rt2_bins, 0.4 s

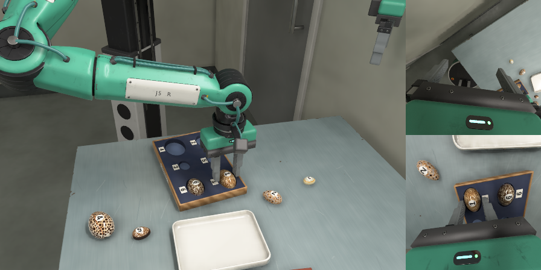R 429 -351 888, -1 0 -100, -64 -77 0, 39. L 651 -14 1108, 0 0 -100, 0 -100 0, 110. Camera 682 -893 1412, -41 71 -58, 87 50 0

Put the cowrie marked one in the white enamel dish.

0 128 128 122 128 128 128 164 128 128 128 128 128 128 0
